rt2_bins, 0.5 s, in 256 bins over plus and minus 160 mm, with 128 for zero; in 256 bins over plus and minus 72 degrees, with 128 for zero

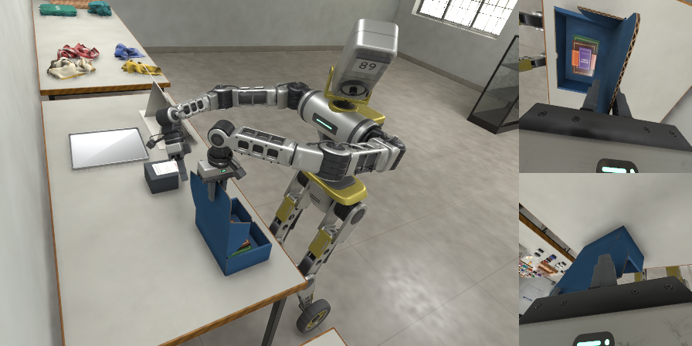R 558 -158 198, -4 53 -85, -49 -75 -44, 0. L 541 27 256, 0 0 -100, 100 -7 0, 22. Base. Camera 939 657 892, -53 -61 -58, -81 57 14

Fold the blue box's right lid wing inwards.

0 122 128 128 128 125 127 255 128 128 123 128 128 128 255 128 128 128
